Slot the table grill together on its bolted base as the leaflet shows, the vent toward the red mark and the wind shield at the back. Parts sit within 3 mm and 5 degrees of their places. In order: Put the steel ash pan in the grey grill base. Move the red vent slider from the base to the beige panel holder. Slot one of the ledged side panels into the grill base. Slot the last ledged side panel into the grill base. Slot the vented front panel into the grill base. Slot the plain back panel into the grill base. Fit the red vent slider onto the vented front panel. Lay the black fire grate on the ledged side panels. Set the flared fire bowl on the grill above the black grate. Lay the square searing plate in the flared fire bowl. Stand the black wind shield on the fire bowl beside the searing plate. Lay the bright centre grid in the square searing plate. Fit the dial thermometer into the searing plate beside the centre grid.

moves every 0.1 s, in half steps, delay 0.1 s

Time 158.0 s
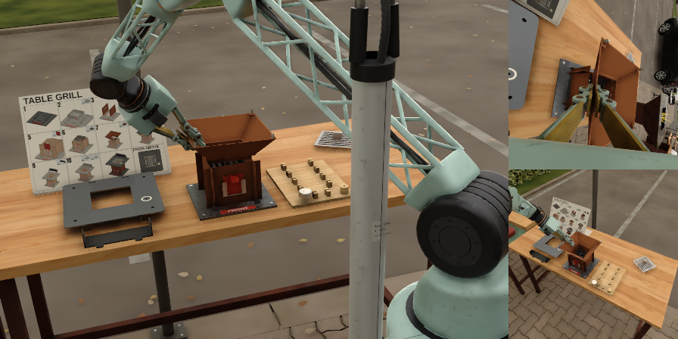C525 R452667665551573545574436520004e482536567

R499512498503500492500
R501512497
R501510497
R499510498
R499504498
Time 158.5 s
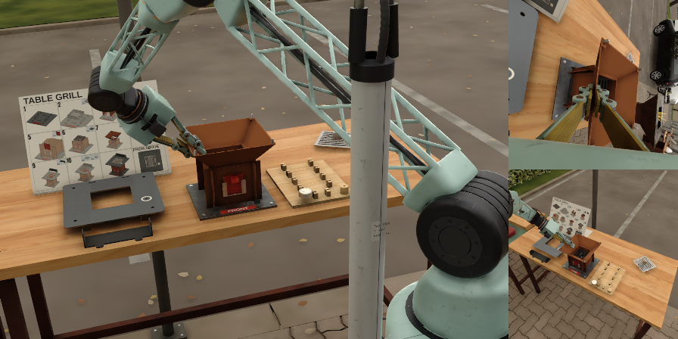C525 R452672665554570547572433519004e479540568

hold
hold
R502504499500500500520
hold
hold
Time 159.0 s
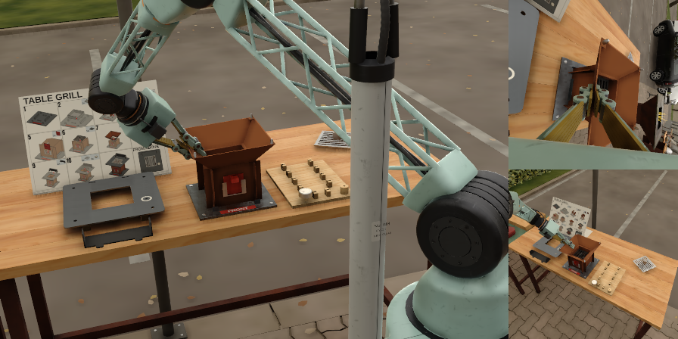C525 R452673665553570547572433519003e479540568

hold
R500502500
hold
hold
R500500500500500500500
